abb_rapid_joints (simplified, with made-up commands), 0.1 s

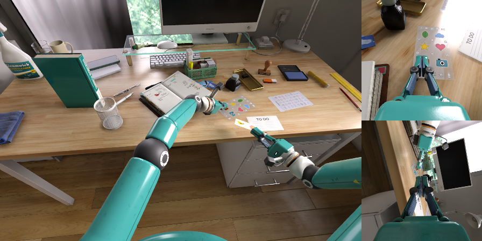R joints 43 37 118 101 71 -68, 538 -318 52, 85 53 -5, 17 -18 97, 0. L joints -24 85 31 36 29 114, 724 -234 19, 46 -73 -52, -85 -53 0, 0. Torso joints 468. Camera 138 -3 603, 65 -2 -76, -4 -100 0
T_ROB_R: MoveAbsJ [42.6,36.6,118.4,100.6,70.5,-68.0], v10, fine, tool0;
T_ROB_R: g_MoveTo 0.0;
T_ROB_L: MoveAbsJ [-23.5,85.0,30.9,35.9,28.6,113.5], v10, fine, tool0;
T_ROB_L: g_MoveTo 0.1;
Set_torso [468.2];

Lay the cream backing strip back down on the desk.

T_ROB_R: MoveAbsJ [43.3,40.1,118.7,99.6,73.5,-80.1], v150, fine, tool0;
T_ROB_L: MoveAbsJ [-23.6,85.0,30.8,35.8,28.6,113.6], v10, fine, tool0;
T_ROB_L: g_MoveTo 0.9;
